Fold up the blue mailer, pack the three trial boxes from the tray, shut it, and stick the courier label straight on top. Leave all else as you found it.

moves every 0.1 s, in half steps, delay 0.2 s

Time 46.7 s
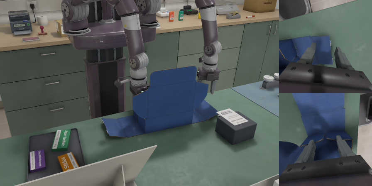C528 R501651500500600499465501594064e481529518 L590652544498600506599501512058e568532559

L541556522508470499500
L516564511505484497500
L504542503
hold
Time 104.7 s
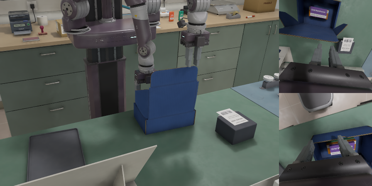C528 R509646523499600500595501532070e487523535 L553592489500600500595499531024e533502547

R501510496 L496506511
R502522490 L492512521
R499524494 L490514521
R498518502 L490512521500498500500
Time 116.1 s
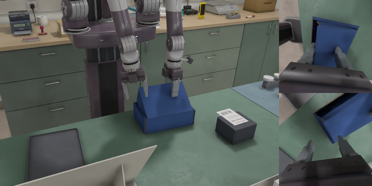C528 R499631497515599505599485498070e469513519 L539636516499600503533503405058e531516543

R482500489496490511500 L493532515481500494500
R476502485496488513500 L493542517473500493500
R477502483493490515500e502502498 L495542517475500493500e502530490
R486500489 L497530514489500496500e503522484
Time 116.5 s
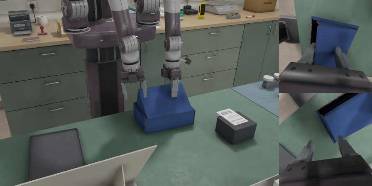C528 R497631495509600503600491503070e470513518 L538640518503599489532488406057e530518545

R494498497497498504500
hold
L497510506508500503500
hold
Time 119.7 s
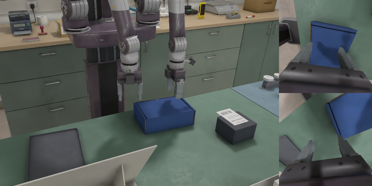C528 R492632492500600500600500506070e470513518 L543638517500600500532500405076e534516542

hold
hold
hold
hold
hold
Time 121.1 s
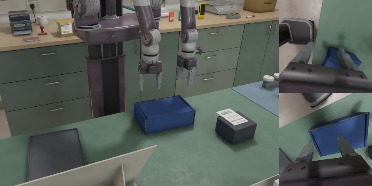C528 R517631521500600499597501524070e490513541 L562638554500600499548499412076e549516577

hold
hold
hold
hold
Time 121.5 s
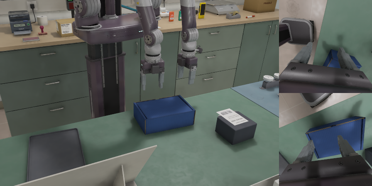C528 R517632518500600501597500524070e490514541 L562638552500600500549500413076e549516577

hold
hold
L509498483487504492460
L520496471474508485460
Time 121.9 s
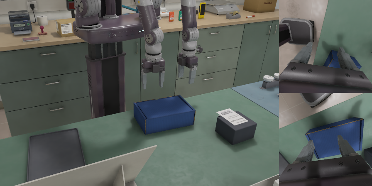C528 R517632520500600500597500525070e490513541 L562638554500600500549500413076e549516577

L522494467471510482460
L525494466471508482487e496504513
L525494466469502482500e498508512
Re498502500 L525494466468498484500e501512508
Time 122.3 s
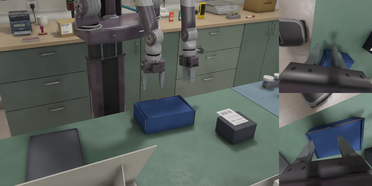C528 R517632520500600500597500524070e490514541 L566637547510598482542479412030e548516579

L525492464468494484500
L523496466468492486500
L523494466466490488500
L523494466466490488500
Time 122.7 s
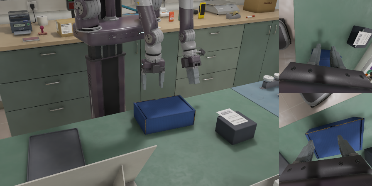C528 R517632520500600500597500524070e489514541 L572636539522589460540454421030e549519580

L525496466466492488500
L525498464468494486500
L528504460468498486500
L528510456468502484500
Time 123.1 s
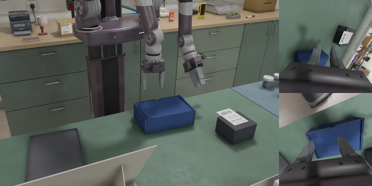C528 R517632520500600500597500524070e489514541 L578636532533574441540433437030e550527579

L531514455469506482500
L533518453471510480500
L533522451471510478500
L533520453473510479500
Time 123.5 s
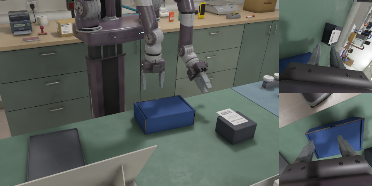C528 R517632520500600500597500524070e489514541 L584638521539554426529416454030e554541577

L519512473484506487500
hold
L498500502498502500500
L498498502
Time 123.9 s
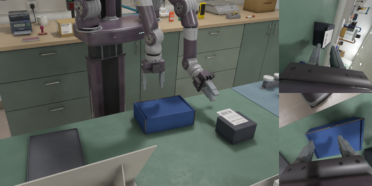C528 R517632520500600500597500524070e489514541 L590642514540538417516408466030e557553577

L498498500500500500500
hold
hold
L507512485485500493500
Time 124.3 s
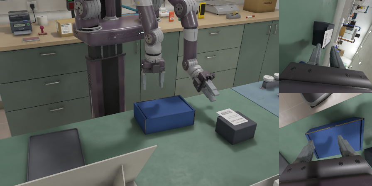C528 R517632520500600500597500524070e489514541 L590642514539538416516407466030e557553577

L516526468470500486500
L517532464466500484500
L516530466466500484500
L514520468472500487500
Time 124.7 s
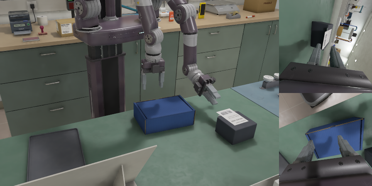C528 R517632520500600500597500524070e489514541 L593645509541523412510403479030e556570577

L514510468481500490500
L514504466487500494500
L512500468491500496500
L508498481
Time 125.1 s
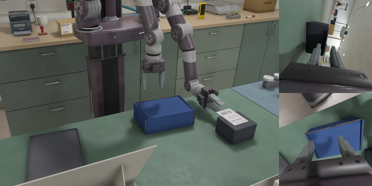C528 R517632520500600500597500524070e489514542 L596650501542503409501400497030e554588579

hold
hold
hold
hold
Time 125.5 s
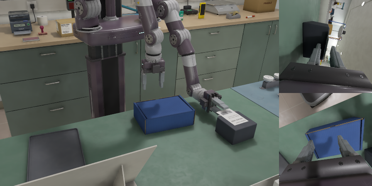C528 R517632520500600500597500524070e489514541 L598650497542500409500400500030e554591579

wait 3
L498496500500500500470
hold
hold
L500500502
hold
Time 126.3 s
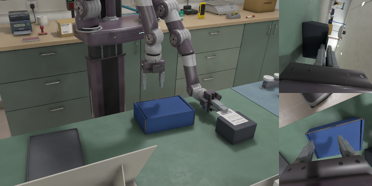C528 R517632520500600500597500524070e489514541 L598649497542500409500400500000e554590579

hold
R500498502500500500460 L495482507
L487464516
L471450527
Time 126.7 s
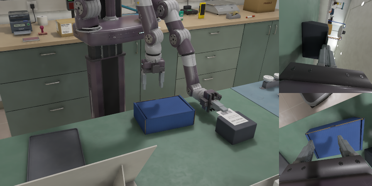C528 R517632520500600500597500524070e489514541 L598649497542500409500400500000e554588579

R496498499 L459438533
R501498482500498500500 L447440543500502500500
R509498463500496500500 L442450550502504500500
R511498453500494500500 L441466564504508501500
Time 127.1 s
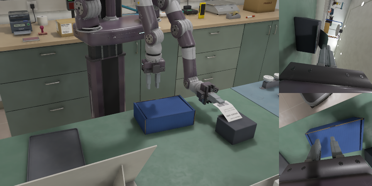C528 R517632519500600500597500525030e489514541 L591638504542501409501400499000e553571577

R511498453498494500500 L440482572504512501500
R510498455498496500500 L435490567506512501500
R510498455498496500500 L427496554506510503500
R510496455498494498500 L417500530504508503500
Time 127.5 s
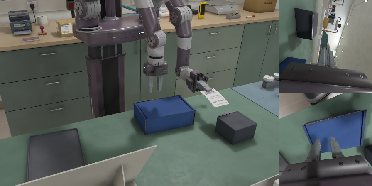C528 R520632509500600500596500529030e489518536 L578633518537505407502400495000e552561579

R510498457500494498500 L407502507504506501500
R505498474500498500500 L402504492
R499498492 L399506484502500500500
L397506483504500501500
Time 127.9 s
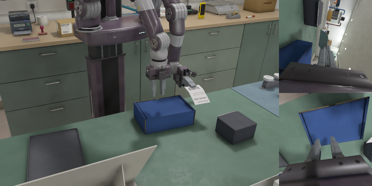C528 R522632500500600501595500532030e489522532 L560633522532510406503400491000e539559575

L399504484504500501500
L399506484504500501500
L407506485504500501500
L443504491
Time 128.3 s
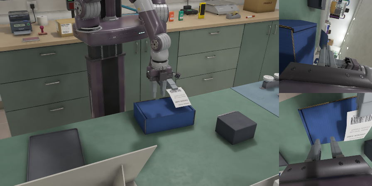C528 R522631500500600500595500532030e489522532 L538635518533512406504401488000e516559571

hold
L500498500500502502500
hold
hold
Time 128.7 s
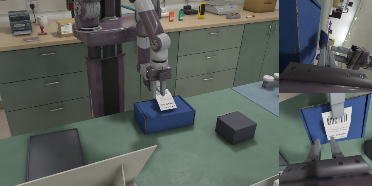C528 R522631500500600500595500532030e489522532 L528636516533514406504401487000e509559571

hold
hold
hold
hold
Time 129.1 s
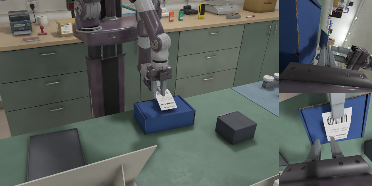C528 R522631500500600500595500532030e489522532 L528636516532514406505401487000e509559571

hold
R520516504 L497518504
R540534503 L497538506
R548542503 L499542506
R544542502 L499534504
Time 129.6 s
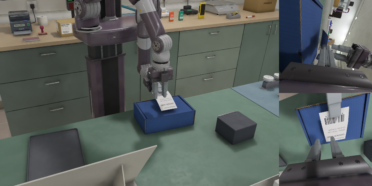C528 R526635500500600500595500532030e492527532 L528640516532514406505401487000e509563571

R528544503 L497518504
R509544504
R499536504
R498526502
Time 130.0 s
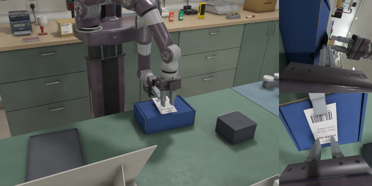C528 R533645500499600500595500532030e496537531 L528645517532514406505401487000e508568572

R500520502
R500516500
R500510502
hold
